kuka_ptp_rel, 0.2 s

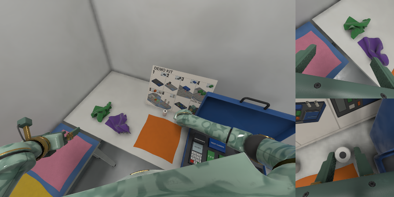R joints 18 35 -53 83 30 -81 116, 412 -323 42, 34 -33 -88, -68 -73 0, 37. L joints -19 37 -2 141 40 -88 56, 353 298 278, 67 0 -74, -1 -100 -1, 110. Torso joints 518. Base. Head -12 52. Camera 96 -15 749, 61 -12 -78, -20 -98 0

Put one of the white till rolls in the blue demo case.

R: PTP_REL {A1 0.08, A2 -0.12, A3 -0.05, A4 -0.25, A5 -0.06, A6 0.15, A7 -0.09}
R: GRIP(33.1)
